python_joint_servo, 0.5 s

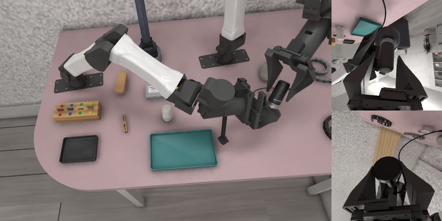R joints 54 52 64 -15 52 -36, 400 304 135, -4 99 -15, -87 -11 -48, 64. L joints -27 -9 108 63 36 -85, 370 332 189, 53 -63 -56, 84 48 25, 55. Camera 668 12 710, -50 2 -87, 15 99 -7
right.servo_j([0.936, 0.910, 1.116, -0.263, 0.905, -0.626])
right.gripper.move(0.064)
left.servo_j([-0.467, -0.165, 1.880, 1.100, 0.635, -1.484])
left.gripper.move(0.055)

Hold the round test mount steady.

right.servo_j([0.936, 0.910, 1.116, -0.263, 0.906, -0.625])
right.gripper.move(0.059)
left.servo_j([-0.466, -0.283, 2.021, 0.713, 0.836, -0.149])
